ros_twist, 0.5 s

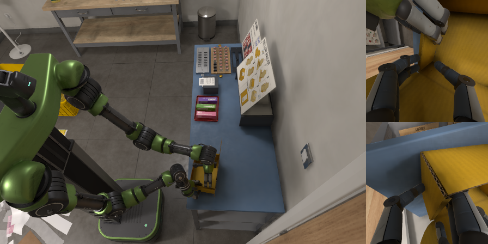R 578 -23 831, 46 23 -86, 3 96 27, 3, tips 0 -11 142, 12 10 145, -12 9 147. L 630 -2 889, -2 -54 -84, 6 84 -54, 29, tips 0 24 146, 12 -22 147, -12 -22 146. Base. Camera 620 -424 2155, -10 54 -83, 100 4 -9

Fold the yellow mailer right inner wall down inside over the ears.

right_twist: {linear: {x: 0.030, y: 0.118, z: 0.001}, angular: {x: 0.00, y: 0.00, z: 0.05}}
right_gripper: {position: 0.000}
right_thumb: {thumb_x: 0.000, thumb_y: -0.009, thumb_z: 0.007}
right_index: {index_x: 0.000, index_y: 0.007, index_z: 0.004}
right_middle: {middle_x: 0.000, middle_y: 0.008, middle_z: 0.005}
left_twist: {linear: {x: 0.029, y: 0.118, z: -0.002}, angular: {x: -0.06, y: 0.00, z: 0.05}}
left_gripper: {position: 0.029}
left_thumb: {thumb_x: 0.000, thumb_y: 0.000, thumb_z: 0.000}
left_index: {index_x: 0.000, index_y: 0.000, index_z: 0.000}
left_middle: {middle_x: 0.000, middle_y: 0.000, middle_z: 0.000}
cmd_vel: {linear: {x: 0.000, y: 0.000}, angular: {z: 0.000}}
